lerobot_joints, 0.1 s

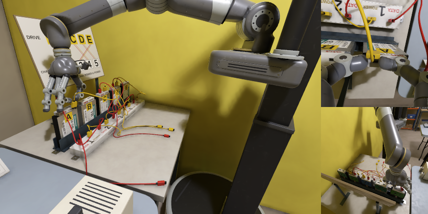R joints -26 75 29 48 -45 82 -90, 594 461 192, -19 3 -98, -38 92 10, 15, tips 0 -23 159, 30 95 176, 0 16 161, -30 95 177. Torso joints 863. Base. Camera -54 755 454, 52 -76 -39, -80 -59 8
{"j1.pos": -25.9, "j2.pos": 74.5, "j3.pos": 29.4, "j4.pos": 48.2, "j5.pos": -45.3, "j6.pos": 82.0, "j7.pos": -90.4, "grip.pos": 10, "thumb_x.pos": 0.0, "thumb_y.pos": -22.7, "thumb_z.pos": 159.4, "index_x.pos": 30.3, "index_y.pos": 94.8, "index_z.pos": 175.7, "middle_x.pos": 0.0, "middle_y.pos": 16.1, "middle_z.pos": 160.9, "ring_x.pos": -30.3, "ring_y.pos": 94.9, "ring_z.pos": 176.5, "t1.pos": 863.3, "forward.pos": 0.0, "left.pos": 0.0, "turn_left.pos": 0.0}

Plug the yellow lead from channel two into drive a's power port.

{"j1.pos": -26.2, "j2.pos": 73.2, "j3.pos": 29.0, "j4.pos": 48.7, "j5.pos": -45.3, "j6.pos": 81.8, "j7.pos": -88.8, "grip.pos": 0, "thumb_x.pos": 0.0, "thumb_y.pos": -8.7, "thumb_z.pos": 151.6, "index_x.pos": 30.3, "index_y.pos": 94.8, "index_z.pos": 175.7, "middle_x.pos": 0.0, "middle_y.pos": -4.7, "middle_z.pos": 148.7, "ring_x.pos": -30.3, "ring_y.pos": 94.8, "ring_z.pos": 176.6, "t1.pos": 863.3, "forward.pos": -0.1, "left.pos": 0.0, "turn_left.pos": 0.0}
